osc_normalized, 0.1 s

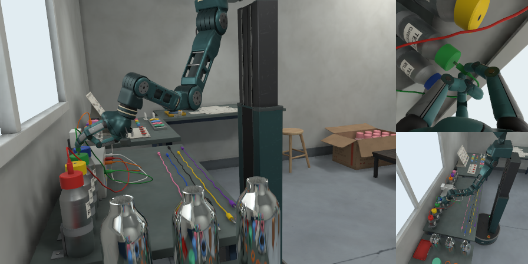R 596 292 237, 89 -1 -45, 45 -1 89, 22, tips 0 30 107, 12 7 151, -12 7 152. Base. Camera 497 1277 447, -25 -95 -20, -96 26 -5

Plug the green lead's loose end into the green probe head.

[0.000, 0.000, 0.000, 0.000, 0.000, 0.000, 0.74, 0.000, 0.000, 0.000, 0.127, 0.064, 0.053, -0.129, 0.066, 0.053, 0.000, 0.000, 0.000]
